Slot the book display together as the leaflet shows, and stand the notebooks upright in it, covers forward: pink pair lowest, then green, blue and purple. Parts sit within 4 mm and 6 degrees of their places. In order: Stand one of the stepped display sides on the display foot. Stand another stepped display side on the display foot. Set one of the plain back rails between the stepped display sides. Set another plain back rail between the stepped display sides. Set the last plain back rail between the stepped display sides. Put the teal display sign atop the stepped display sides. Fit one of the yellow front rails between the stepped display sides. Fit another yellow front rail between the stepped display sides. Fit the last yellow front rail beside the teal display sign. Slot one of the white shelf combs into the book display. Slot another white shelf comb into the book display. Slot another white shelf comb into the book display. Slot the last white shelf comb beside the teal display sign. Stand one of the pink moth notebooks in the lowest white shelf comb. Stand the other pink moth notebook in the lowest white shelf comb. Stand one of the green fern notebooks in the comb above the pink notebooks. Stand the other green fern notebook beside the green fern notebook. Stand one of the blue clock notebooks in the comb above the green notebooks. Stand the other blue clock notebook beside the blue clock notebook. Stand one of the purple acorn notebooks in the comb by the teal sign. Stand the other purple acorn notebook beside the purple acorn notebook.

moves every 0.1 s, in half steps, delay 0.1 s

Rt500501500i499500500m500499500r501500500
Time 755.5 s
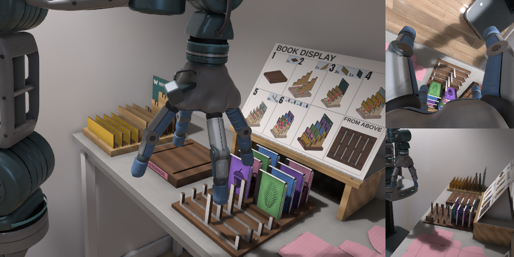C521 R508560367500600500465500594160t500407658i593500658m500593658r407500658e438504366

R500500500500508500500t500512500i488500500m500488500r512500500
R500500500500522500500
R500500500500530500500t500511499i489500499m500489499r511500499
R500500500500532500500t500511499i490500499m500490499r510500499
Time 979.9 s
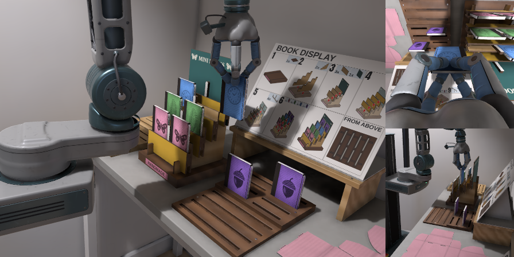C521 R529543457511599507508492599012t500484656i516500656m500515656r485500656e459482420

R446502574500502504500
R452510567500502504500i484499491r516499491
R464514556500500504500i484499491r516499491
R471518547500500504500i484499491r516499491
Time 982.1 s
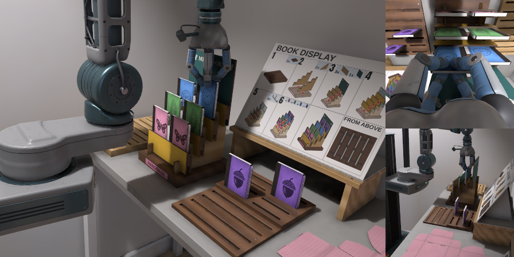C521 R516553480507600505509494599012t500484656i516500656m500515656r485500656e457482429

R500512500i484498491r516498491
R500510500i484497491r516497491
R500510500i484497491r516497491
R500512500i484497491r516497491
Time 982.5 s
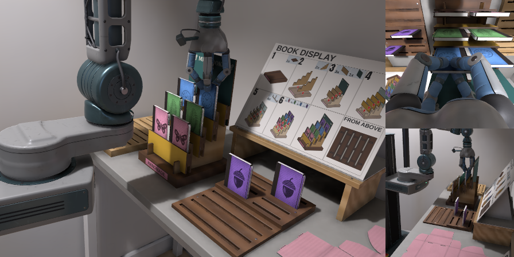C521 R516556480507600505509494599012t500484656i516500656m500515656r485500656e457482429

R500512500i484497491r516497491
R500510500i484497491r516497491
R500510500i484497491r516497491
R500512500i484497491r516497491
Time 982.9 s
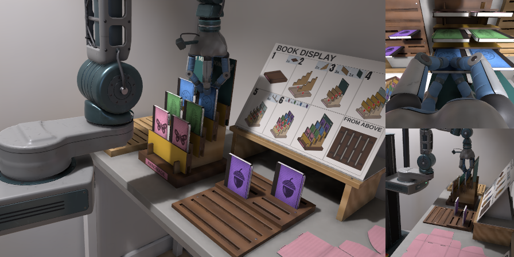C521 R516558480507600505509494599012t500484656i516500656m500515656r485500656e458482429

R500512500i484497491r516497491
Ri484497491m500486492r516497491
Ri484497491r516497491
Ri484497491r516497491
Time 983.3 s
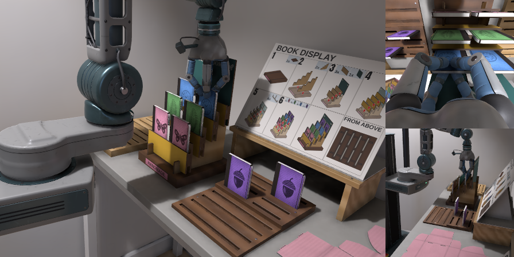C521 R516560480507600505509494599012t500484656i516500656m500515656r485500656e458482429

R500500500i484497491r516497492
Rt500508496i487498493m500489494r513498493
Rt500503499i495499498m500496498r505499498
Rt500499500i501500500m500501500r499500500
Rt500497500i503500500m500503500r497500500
Rt500495500i505500500m500504500r495500500
Rm500504500
hold
Ri502500500m500503500r497500500
R498498498t500498500i502500500r497500500
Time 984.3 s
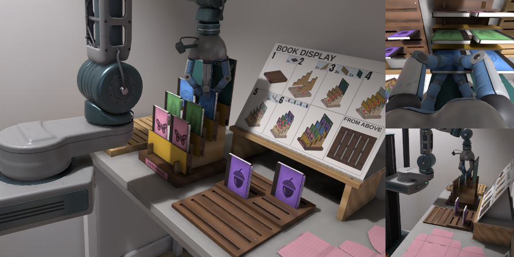C521 R516560480507600505509494599023t500478657i522500657m500521656r479500657e458482429

R496486496t500498501i502500501m500503501
R495472491
R503462476
R513462455500500498500r499500500
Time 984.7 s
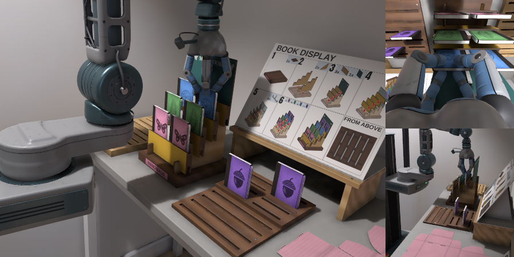C521 R515556478508600506509494599028t500476657i524500657m500523657r477500657e457482428

R530472431502500498500e487502472
R542486414502500498500
R550514413502500498500
R551544419
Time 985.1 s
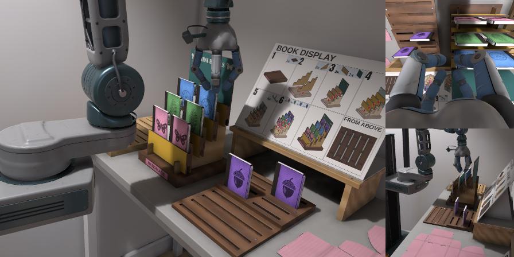C521 R522552463509599507509492599028t500476658i524500658m500524657r476500657e454482422

R548568431500498498500
R545582443
R544590450500500498500
R541594456502500498500
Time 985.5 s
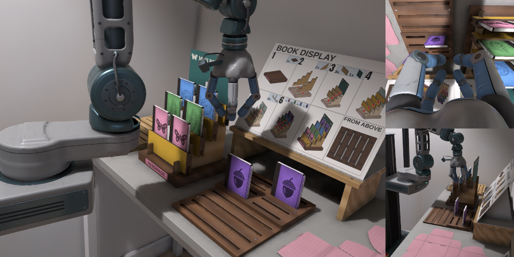C521 R532566449510599508508491599028t500476658i524500658m500524657r476500657e460482419

R534592466505498494500
R525586475505498492500
R514574485
R507564493
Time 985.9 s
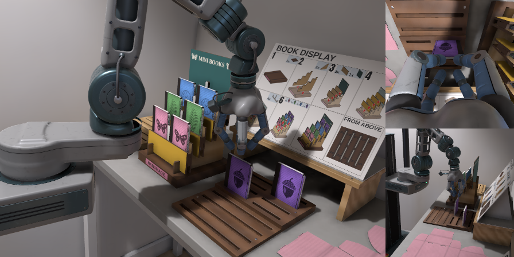C521 R539585443512599511507488599028t500476658i524500658m500524657r476500657e472482419

R502550498500500498500
R500538500
R500520500500500498500
hold
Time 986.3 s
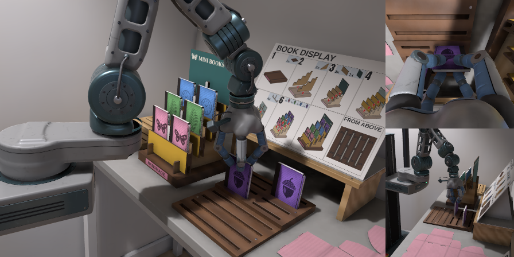C521 R540596442513599511507488599028t500476658i524500658m500524657r476500657e480483420

hold
hold
Rt500505500i495500500m500496500r504500500
Rm500495500
Rt500505500i494500500m500495500
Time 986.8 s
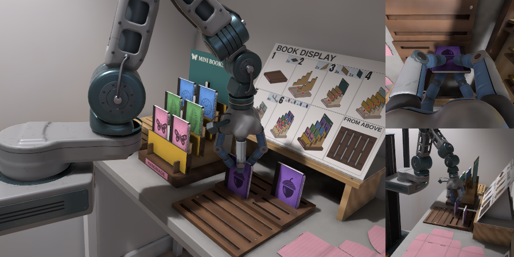C521 R540596442513599511507488599024t500479658i522500658m500522657r478500657e479483420

Rt500505500i494500500m500495500r504500501
Rt500505500i494500500m500495500r504500501
Rt500506500i499500500m500499500r505500500
R500502500t500503499i495500498m500496498r504500498
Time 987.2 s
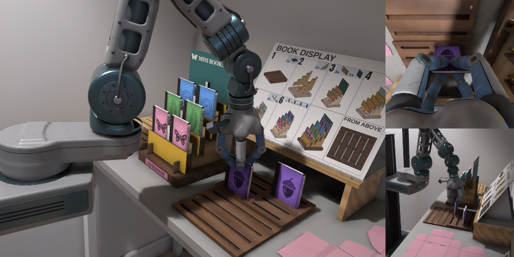C521 R540595442513599511507488599016t500483658i517500658m500518658r481500658e479483420

Rt500506496i488500494m500488494r510500494
Rt500510493i482500490m500481490r517500490
Rt500511493i482500489m500481489r518500490
R500498500m500482490r517500491
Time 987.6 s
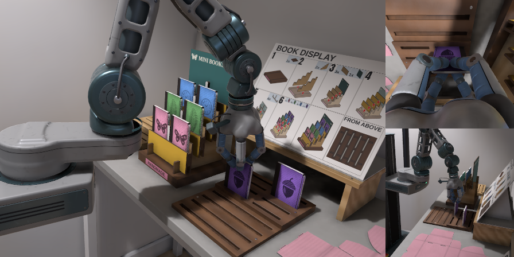C521 R540596442513599511507488599012t500486657i515500657m500517657r483500657e480483420

R500482500r516500491
R500462500t500510495i483500491
R494450501
R485446504
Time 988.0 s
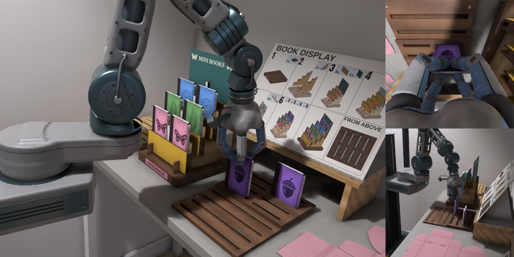C521 R539590442513598511507488599011t500486656i515500657m500516657r484500656e477483419

R471434507
R457420509498500502500
R446410512
R444406516496500502500
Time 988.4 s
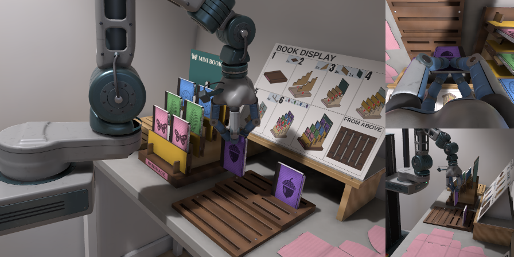C521 R532575444513599510507489599011t500486656i515500657m500516657r484500656e463482417

R443406520
R443408522
R445410528
R444412536500500500500
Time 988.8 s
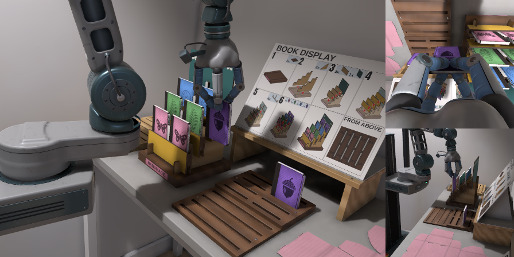C521 R520556448514599509507490599011t500486656i515500657m500516657r484500656e447484414

R447416546500500498500
R449422557502500496500
R456432572507500495500
R461440584509500493500
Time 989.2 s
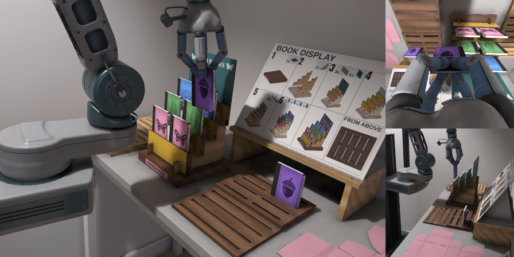C521 R508537460517598511507487599011t500486656i515500657m500516657r484500656e438487413

R468446593511500491500
R475454598511502491500
R483470599511502491500
R485490599511500491500
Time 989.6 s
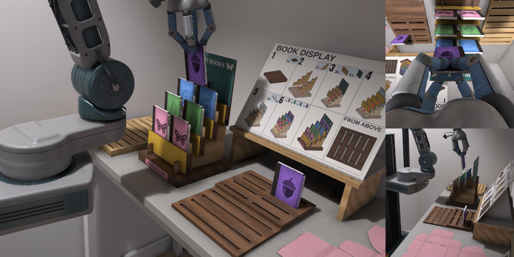C521 R503528478522596518507480598011t500486656i515500657m500516657r484500656e435486421

R488512591509500493500
R491530578507500495500
R498540558
R502544540502500496500
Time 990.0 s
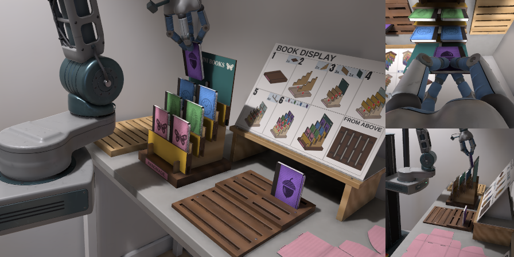C521 R501531496526594522506475597011t500486656i515500657m500516657r484500656e435483429

R504540523
R503534510
R504520502500500500500
hold
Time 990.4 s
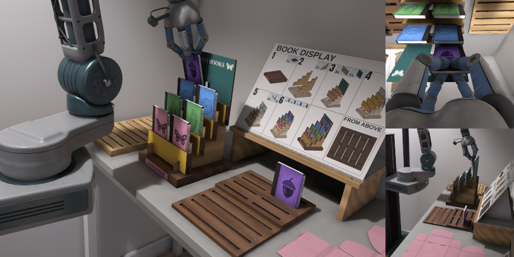C521 R501539501528593523506475597011t500486656i515500657m500516657r484500656e436483431

hold
hold
R502500500
R504504500
R506508503
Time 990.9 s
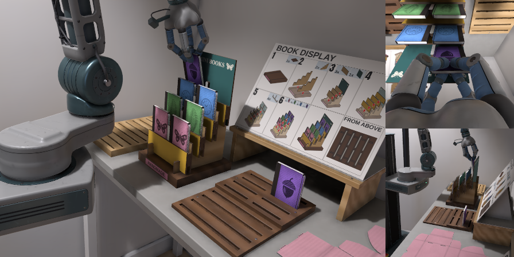C521 R502539501528593523506475597011t500486656i515500657m500516657r484500656e437483432

R506510503i482501490m501482490r515501492
R506510503502502500500
R504510500
R502510498
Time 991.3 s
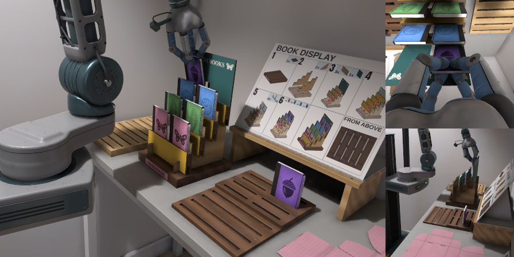C521 R503541501528593523507474596011t500486656i515500657m500516657r484500656e437483432

R502510498
R502512498
R500512500
R500510500
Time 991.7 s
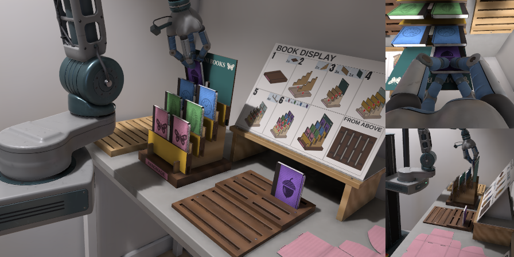C521 R503544501528593523507474596011t500486656i515500657m500516657r484500656e438483432

R498510500
R500510500
hold
hold
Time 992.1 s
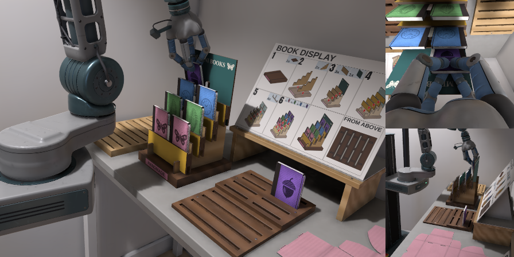C521 R503546501528593523507474596011t500486656i515500657m500516657r484500656e438483432

hold
Rt500505498i490501495m501490495r508501496
Rt500501500i499500500m500499500r501500500
Rt500498500i502500500m500502500r498500500
Rt500496500i504500500m500504500r496500500
Rt500496499i504500499m500504499r496500499
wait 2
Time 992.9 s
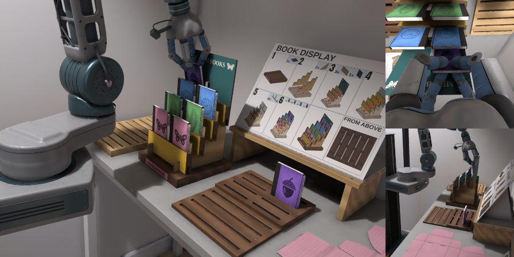C521 R503546501528593523507474596019t500482657i519500657m500520657r480500657e438483432

Rt500498500i503500500m500501500r500500501
R498494498t500497501m500501501r500500501
R493482493t500498501
R496476485
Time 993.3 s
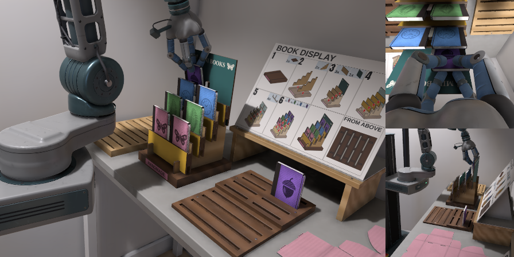C521 R503545501528593523507474596024t500478657i522500657m500522657r478500657e438483432

R505480474498500502500
R523490458
R539498438498498504500r499500500
R553504421498498504500t500499500
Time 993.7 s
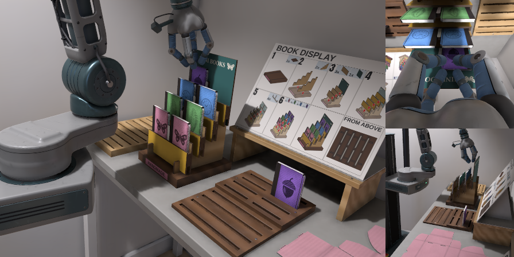C521 R505542494527594522507475597025t500478657i522500657m500522658r478500657e437483429

R560508414496500504500
R562512412496500504500
R562514414496500504500
R566518415497500506500
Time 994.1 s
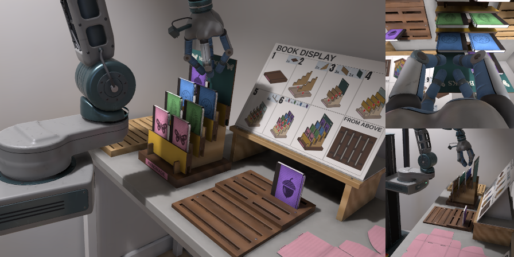C521 R520544474524595520507478597026t500477657i522500657m500522657r477500657e442484424

R568522417497500506500
R567530423498500504500
R568540431496498502500
R569552439
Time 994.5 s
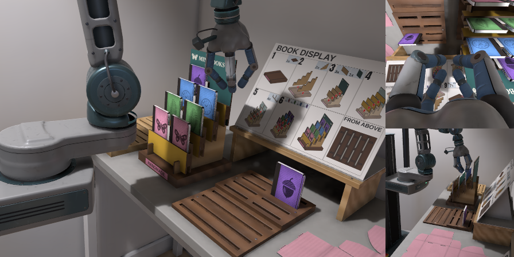C521 R532549459521596518507480598026t500477657i522500657m500522657r477500657e450483423

R570560447498500500500
R570566453498502502500
R571570460496500504500
R571572462496500504500
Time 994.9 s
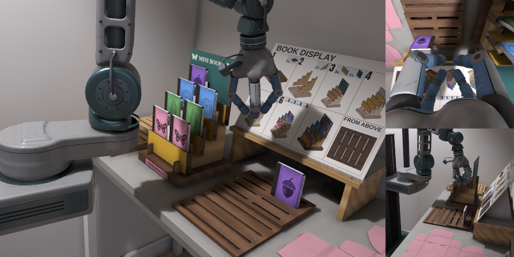C521 R547562448519597516507482598026t500477657i522500657m500522657r477500657e464482422

R571572462496500504500
R568570463496500504500
R564568467496500504500
R558564470496500502500
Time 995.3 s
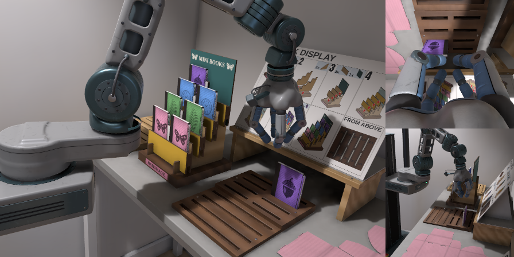C521 R562578440515598514507485599026t500477657i522500657m500522657r477500657e484485421

R547556475496498502500
R534548484
R519542492
R506536499
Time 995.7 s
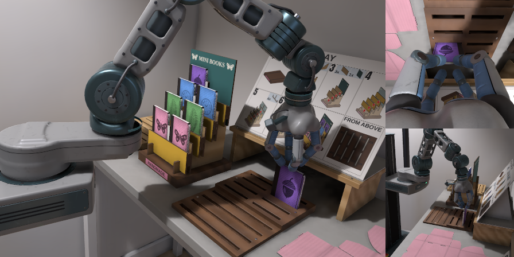C521 R571589435513599512506488599026t500477657i522500657m500522657r477500657e498491420

R500532500
R498524502
R498512502
R500502500
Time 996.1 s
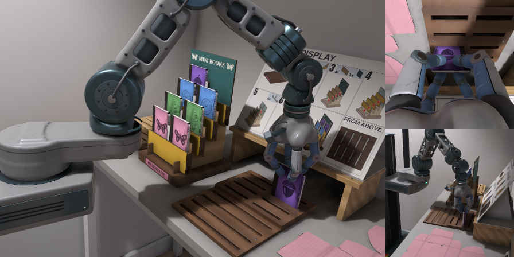C521 R571596435513598511506488599026t500477657i522500657m500522657r477500657e502493420

hold
hold
Rt500504500i496500500m500495500r504500500
hold
Rt500504500i496500500m500495500r504500500
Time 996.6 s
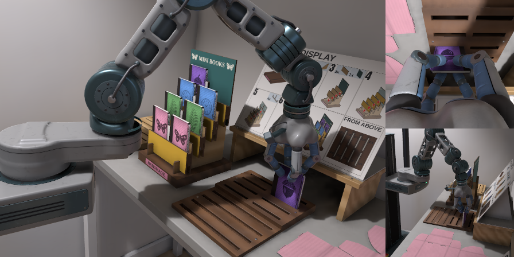C521 R571596435513598511506488599022t500479657i521500657m500520658r479500657e502493420

Rt500504500i496500500m500495500r504500500
Rt500504500i496500500m500495500r504500500
Rt500501500i501500500m500500499r505500500
Rt500503498i495500497m500493496r505500497
Rt500508496i487500494m500486493r511500494
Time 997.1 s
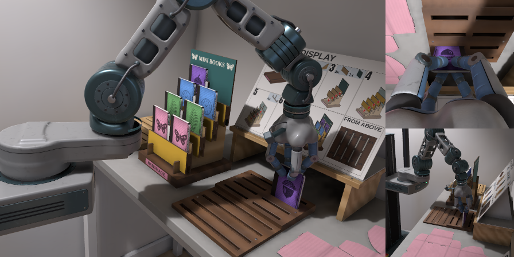C521 R571595435513598511506488599016t500482658i518500658m500517658r483500658e502493420

Rt500512494i481500490m500481490r517500490
Rr516500491
R500492500
R500474500
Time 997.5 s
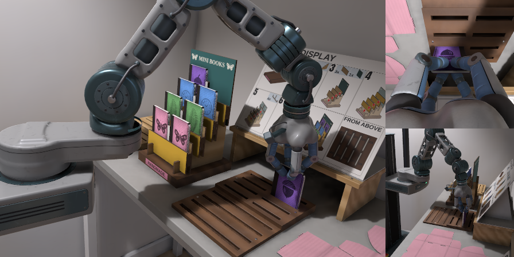C521 R571595435513598511506488599012t500484657i516500657m500515657r485500656e502493420

R498456504
R489450507
R478444514
R465430522
